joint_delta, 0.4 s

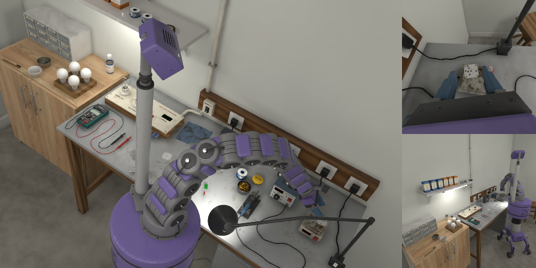R joints -22 17 18 22 68 -12 120, 719 -56 135, 58 -41 -71, -57 -82 0, 57. Torso joints 103. Base. Camera -214 -733 1474, 29 64 -71, 95 -28 13

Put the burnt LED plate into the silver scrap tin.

R493524506482488514509496 B500500500
